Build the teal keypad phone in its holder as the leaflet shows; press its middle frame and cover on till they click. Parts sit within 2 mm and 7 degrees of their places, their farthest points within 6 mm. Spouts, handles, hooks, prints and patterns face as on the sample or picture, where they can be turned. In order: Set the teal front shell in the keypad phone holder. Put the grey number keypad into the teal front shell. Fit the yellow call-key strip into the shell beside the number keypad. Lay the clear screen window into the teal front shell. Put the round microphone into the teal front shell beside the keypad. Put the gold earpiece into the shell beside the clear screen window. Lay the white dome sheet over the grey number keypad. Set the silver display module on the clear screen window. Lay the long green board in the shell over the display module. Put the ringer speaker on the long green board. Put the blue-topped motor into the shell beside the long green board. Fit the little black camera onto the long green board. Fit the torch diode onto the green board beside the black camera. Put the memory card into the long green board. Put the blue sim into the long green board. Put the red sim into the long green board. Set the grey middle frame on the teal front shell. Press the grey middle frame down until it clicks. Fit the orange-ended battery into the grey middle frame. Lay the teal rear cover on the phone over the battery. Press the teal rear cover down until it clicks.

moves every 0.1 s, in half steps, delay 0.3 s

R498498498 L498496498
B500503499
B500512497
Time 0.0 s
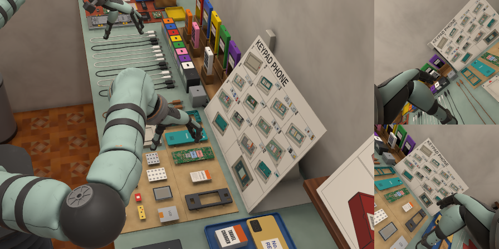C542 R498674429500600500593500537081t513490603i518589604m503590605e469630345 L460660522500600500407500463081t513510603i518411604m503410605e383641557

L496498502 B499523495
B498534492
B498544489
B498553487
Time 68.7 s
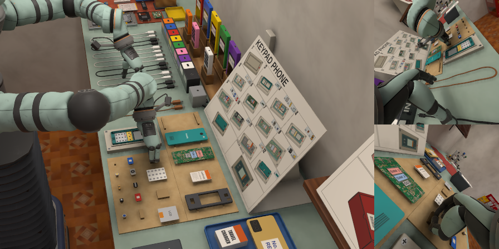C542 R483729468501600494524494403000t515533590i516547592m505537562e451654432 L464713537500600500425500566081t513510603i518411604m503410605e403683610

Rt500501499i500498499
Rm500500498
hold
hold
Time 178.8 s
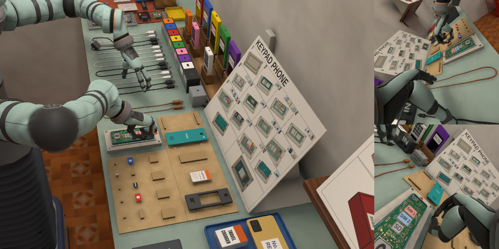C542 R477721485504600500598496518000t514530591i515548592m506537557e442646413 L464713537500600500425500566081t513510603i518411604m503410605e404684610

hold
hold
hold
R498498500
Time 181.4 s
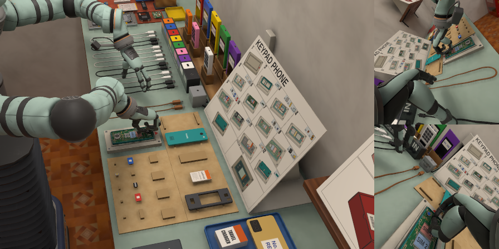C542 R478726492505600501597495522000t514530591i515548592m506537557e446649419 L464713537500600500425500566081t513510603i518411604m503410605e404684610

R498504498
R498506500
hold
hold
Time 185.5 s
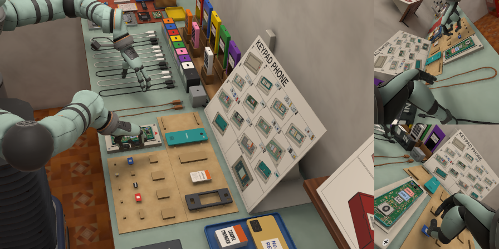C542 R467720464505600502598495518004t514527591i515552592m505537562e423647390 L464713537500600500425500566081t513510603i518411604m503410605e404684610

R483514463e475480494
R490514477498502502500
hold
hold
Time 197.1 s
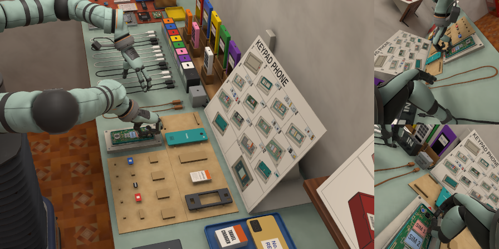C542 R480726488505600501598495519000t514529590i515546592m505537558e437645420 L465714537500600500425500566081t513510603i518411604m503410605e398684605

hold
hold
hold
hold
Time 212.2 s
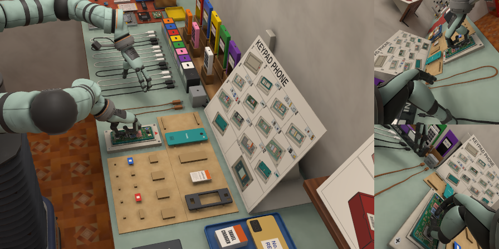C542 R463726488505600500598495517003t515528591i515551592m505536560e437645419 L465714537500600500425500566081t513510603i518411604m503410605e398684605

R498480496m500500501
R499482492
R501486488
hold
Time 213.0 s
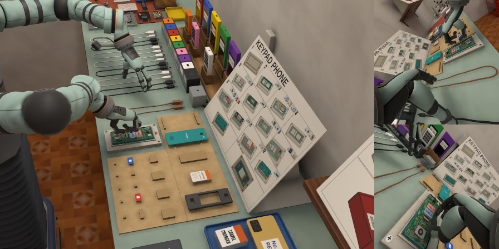C542 R464722486505600500598495517003t515528591i515551592m505536562e434642416 L465714537500600500425500566081t513510603i518411604m503410605e398684605

hold
R506492455500498500500t500496500i500504500
R514492410500496502500
R517504396500496504500
R516516406500496504500
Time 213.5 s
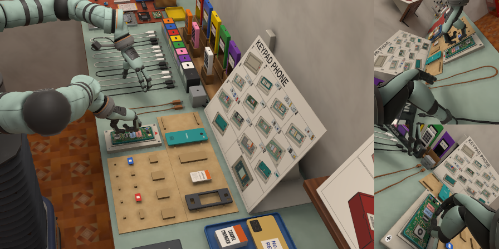C542 R464721485505600500598495517003t515528591i515551592m505536562e432643412 L465714538500600500425500566081t513510603i518411604m503410605e398684605

R509512445
R503502484
hold
hold
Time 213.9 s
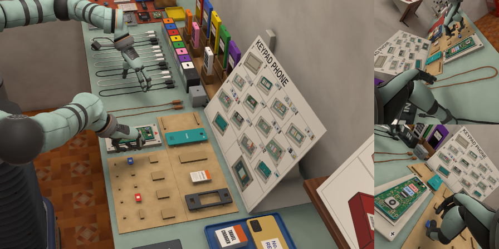C542 R468723464502600501598498520008t515524591i515555592m505536562e422646395 L465714537500600500425500566081t513510603i518411604m503410605e398684605

hold
hold
R496496500
hold
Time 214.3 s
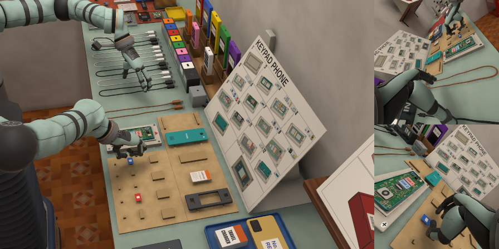C542 R468724464502600500598498520009t515524591i515555592m505536562e422646395 L465714537500600500425500566081t513510603i518411604m503410605e398684605

hold
R497508506500498500500
R497518508
R497520506
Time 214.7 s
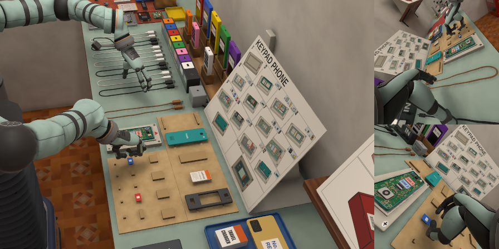C542 R468724463502600500598498520009t515524591i515555592m505536562e422646395 L465714537500600500425500566081t513510603i518411604m503410605e398684605

R498514502
R498508500
R498504500
hold
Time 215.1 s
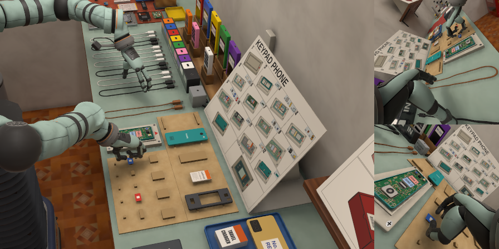C542 R468728465502600500598498521009t515524591i515555592m505536562e424648397 L465714537500600500425500566081t513510603i518411604m503410605e398684605

hold
hold
Rt500505500i500494500
hold
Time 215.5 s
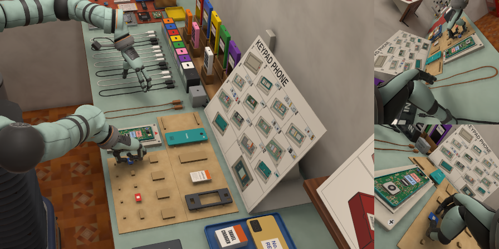C542 R468729465502600500598498521009t515524591i515555592m505536562e425648397 L465714537500600500425500566081t513510603i518411604m503410605e398684605

Ri501494500
Rt500500499
Ri501497498
Rt500501498i500496497m500500498
Rm500500497
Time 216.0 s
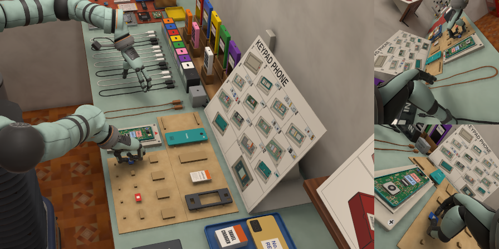C542 R468729465502600500598498521003t515527591i515550593m505536562e425648397 L465714537500600500425500566081t513510603i518411604m503410605e398684605

Rt501505498i501496498
Ri501496499m500500497
Rm500500497
Rt500504498
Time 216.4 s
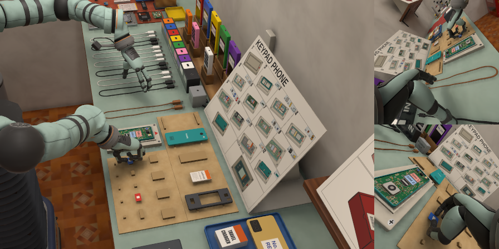C542 R468729465502600500598498521004t514526590i515549592m505536560e425648397 L465714537500600500425500566081t513510603i518411604m503410605e398684605

R496496500
R496492500m500501498
R498486500
R498480502
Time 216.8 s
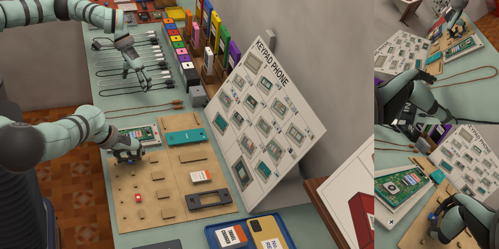C542 R468729465502600500598498521004t515526590i516549593m505536557e425648397 L465714537500600500425500566081t513510603i518411604m503410605e398684605

R499470510e501484508
R498458522e506478520
R498462542500500498500e519482534
R497480562e535486551
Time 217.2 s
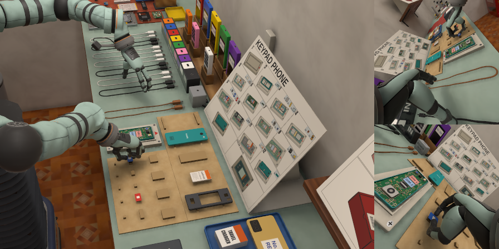C542 R468725465502600501598498521004t515526590i516549593m505537555e424646397 L465714537500600500425500566081t513510603i518411604m503410605e398684605

R496496573
R499504576500500498500
R498510566
R496518547502500498500
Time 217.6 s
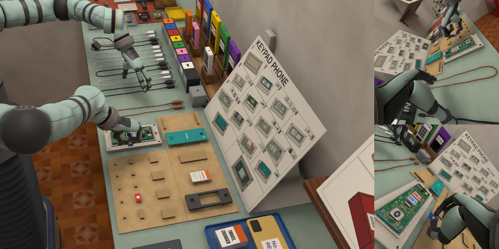C542 R467721478503600500598497521004t515526590i516549593m505537555e430643407 L465714537500600500425500566081t513510603i518411604m503410605e398684605

R496516526
R497506510
hold
hold
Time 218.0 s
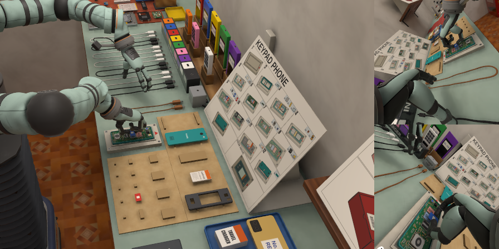C542 R467725489504600501598496521004t515526590i516549593m505537555e436645418 L465714537500600500425500566081t513510603i518411604m503410605e398684605

hold
Rt501504499
hold
hold
R498498500500508500500
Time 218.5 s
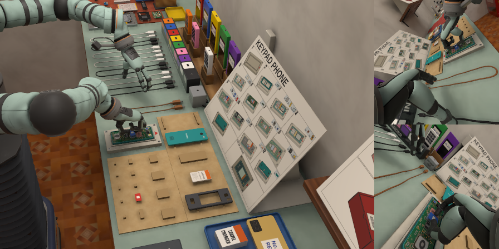C542 R467725489504600501598496521004t515526590i516549593m505537555e436645418 L465714537500600500425500566081t513510603i518411604m503410605e398684605

R500500500500514500500
R500500500500510500500
R498502498
R498502498
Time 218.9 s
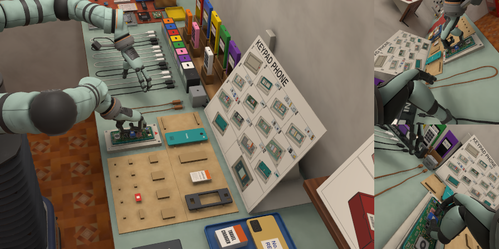C542 R467725489504600501599496516004t515526591i516549592m505537555e437645420 L465714537500600500425500566081t513510603i518411604m503410605e398684605

hold
R498498500
R498498500
hold
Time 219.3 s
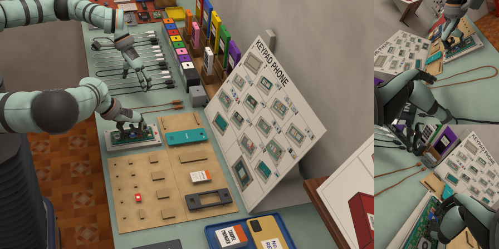C542 R468726489504600501599496514004t515526591i516549592m505537555e437645420 L465714537500600500425500566081t513510603i518411604m503410605e398684605

hold
R498496498
R498494498500498500500
R498496498
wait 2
R498498500
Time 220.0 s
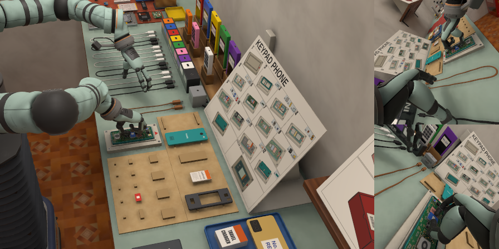C542 R468726489504600501599496515004t515526591i516549592m505537555e437645420 L465714537500600500425500566081t513510603i518411604m503410605e398684605

hold
hold
R500496500500500498500
R500494500
R498496500
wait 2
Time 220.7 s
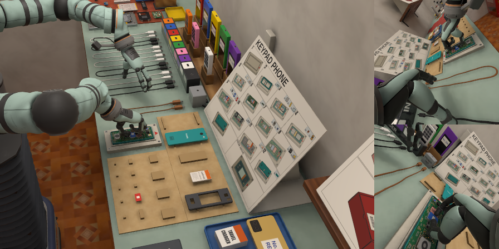C542 R468726489504600501599496515004t515526591i516549592m505537555e437645420 L465714537500600500425500566081t513510603i518411604m503410605e398684605

R498498498
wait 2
Rt501503499i500497498
Rt500501500i500499500
Rt500499500i500501500
Ri500502500
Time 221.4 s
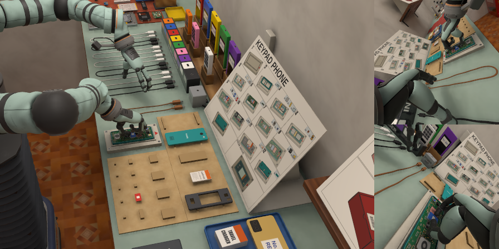C542 R468726489504600501599496515004t515526591i516549592m505537555e437645420 L465714537500600500425500566081t513510603i518411604m503410605e398684605

Rt500498500i500502500
Rt500499500i500503500m500499503
Rt500501500m500499504
Ri499501499m500500505
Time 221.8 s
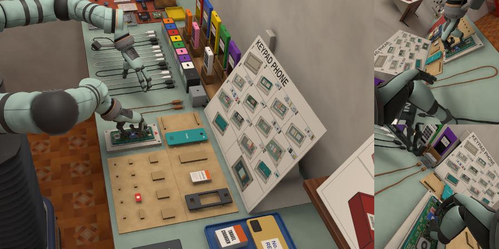C542 R468726489504600501599496515007t515525591i515551592m505537555e437645420 L465714537500600500425500566081t513510603i518411604m503410605e398684605

Rm500500504
R498492500t499501500m500500503
R498486500
R498482498
R497480494
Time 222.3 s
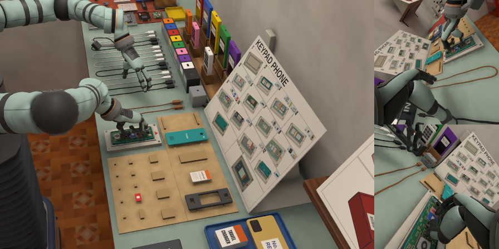C542 R468726489504600501599496515006t515526591i515552592m505536561e437645420 L465714537500600500425500566081t513510603i518411604m503410605e398684605

R499482490
R499486488
R499492492
hold
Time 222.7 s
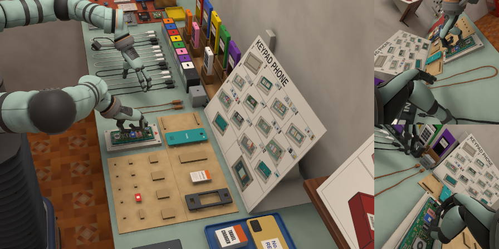C542 R468723488505600501599495515005t514526591i515552592m505536562e435643418 L465714537500600500425500566081t513510603i518411604m503410605e398684605

Rm500500501
hold
R498498500498498500500
R496502504498494502500
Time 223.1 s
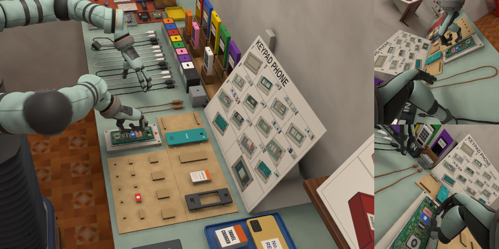C542 R468722487504600501599496515005t514526591i515552592m505536562e435643417 L465714537500600500425500566081t513510603i518411604m503410605e398684605

R495508508500490504500
R495510510500488504500
R497508510498488504500
R497504506
R496500502500498502500
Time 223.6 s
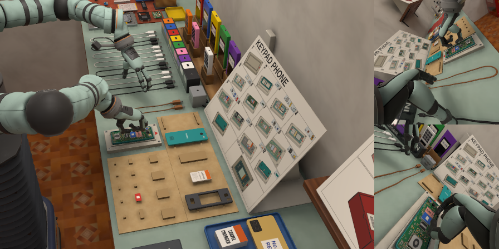C542 R468723488502600500598498521005t514526591i515552592m505536563e435644417 L465714537500600500425500566081t513510603i518411604m503410605e398684605

hold
R498496498
hold
hold
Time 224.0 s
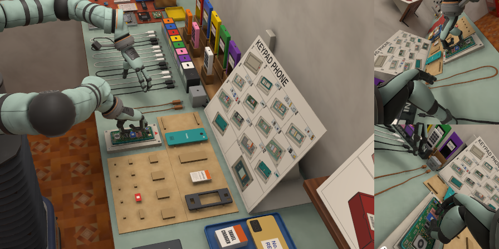C542 R467725489500600500597500525005t514526591i515552592m505536563e436645418 L465714537500600500425500566081t513510603i518411604m503410605e398684605

R498502500
R498506500
R498506498
R498504498
R498500500
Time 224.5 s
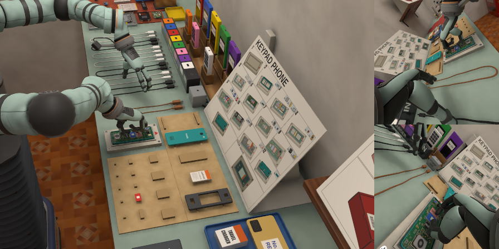C542 R467725489500600500597500525005t514526591i515552592m505536563e436645418 L465714537500600500425500566081t513510603i518411604m503410605e398684605

hold
hold
R496496500
R496496498
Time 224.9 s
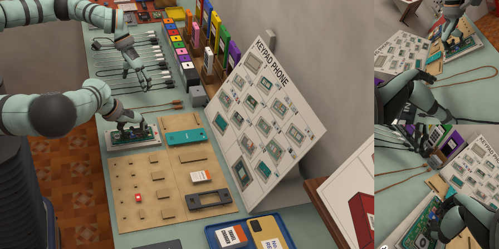C542 R467726489500600500597500525005t514526591i515552592m505536563e436646418 L465714537500600500425500566081t513510603i518411604m503410605e398684605

R496496498
hold
R496498498
hold
hold
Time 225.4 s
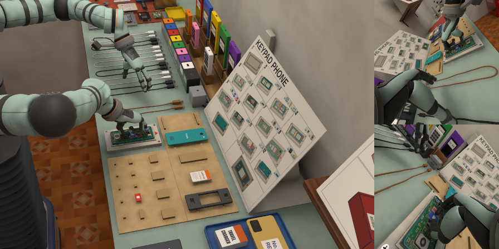C542 R467726489500600500597500525005t514526591i515552592m505536563e436646418 L465714537500600500425500566081t513510603i518411604m503410605e398684605

R498496500
hold
R498492500
R498486498
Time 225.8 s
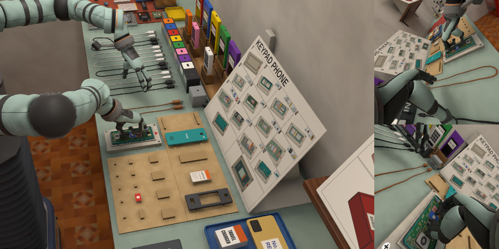C542 R467726489500600500597500525005t514526591i515552592m505536563e436646417 L465714537500600500425500566081t513510603i518411604m503410605e398684605

R499478492
R501474486
R499480488
hold
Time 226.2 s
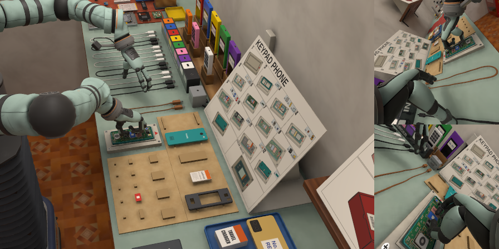C542 R467725488500600500597500525005t514526591i515552592m505536563e435644416 L465714537500600500425500566081t513510603i518411604m503410605e398684605

R498498500
hold
hold
hold
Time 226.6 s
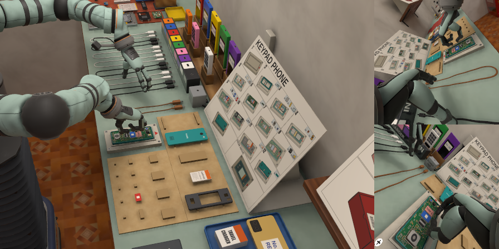C542 R467722486500600500597500525005t514526591i515552592m505536563e434643414 L465714537500600500425500566081t513510603i518411604m503410605e398684605

R500490480500502500500t500498500i500503500
R504484455
R510486427502502498500i500502500
R514492406e454506428
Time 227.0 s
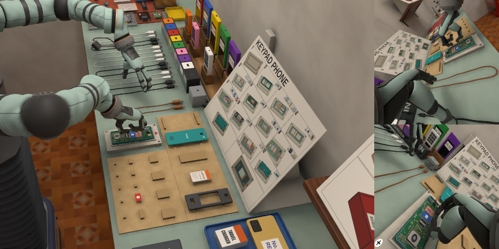C542 R467721485500600500597500524006t514526591i515553592m505536563e433643413 L465714538500600500425500566081t513510603i518411604m503410605e398684605

R513498400e448506428
R513498400500502498500
R515496400
R515496400
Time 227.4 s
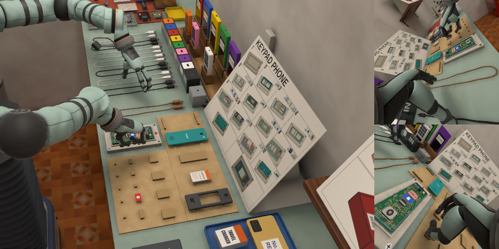C542 R470720466501600501597499524008t514525591i515555592m505536563e423644397 L465714537500600500425500566081t513510603i518411604m503410605e398684605

R513498400498502500500
R512504403
R509512423500502498500
R508516449500502498500
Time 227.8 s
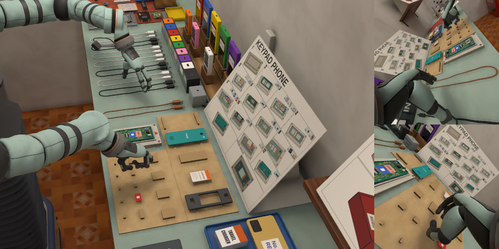C542 R474720444502600501597498522008t514525591i515555592m505536563e408648383 L465714537500600500425500566081t513510603i518411604m503410605e398684605

R502510476
hold
hold
R498496502
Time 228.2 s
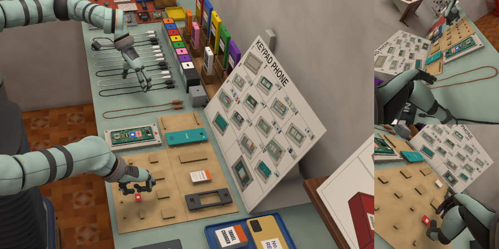C542 R476724431502600501598498522008t514525591i515555592m505536563e402650379 L465714537500600500425500566081t513510603i518411604m503410605e398684605

R498498502
R497508506
R497518510
R497518508
R496514502
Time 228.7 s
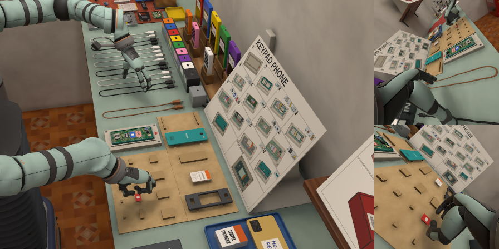C542 R476724431502600501598498521008t514525591i515555592m505536563e403650379 L465714537500600500425500566081t513510603i518411604m503410605e398684605

R498508500
R498504502
hold
hold
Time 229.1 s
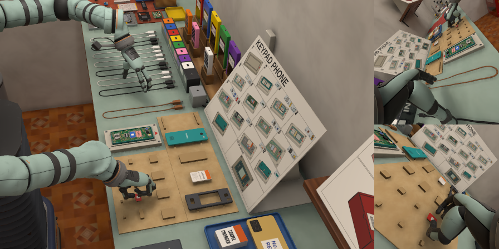C542 R476729432502600501598498521008t514525591i515555592m505536563e405651380 L465714537500600500425500566081t513510603i518411604m503410605e398684605

hold
R496494500
hold
R498496500500502500500
hold
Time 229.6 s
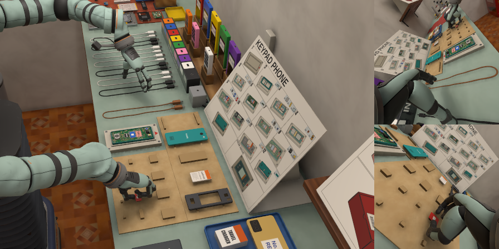C542 R476729432502600500598498521008t514525591i515555592m505536563e405651380 L465714537500600500425500566081t513510603i518411604m503410605e398684605

hold
Rt500503500i500497500
Rt500505500i500495500
hold
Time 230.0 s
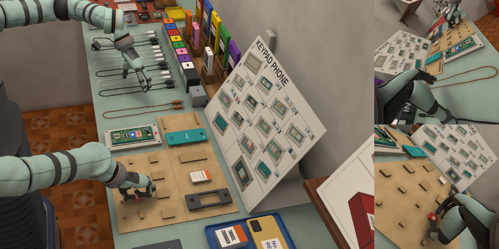C542 R476729432502600501598498520008t514525591i515555592m505536563e405651380 L465714537500600500425500566081t513510603i518411604m503410605e398684605

Ri500495500
Rt500497500i500499500
Rt500499499i500498499m500500499
Rt501502498i501496498m500500497
hold
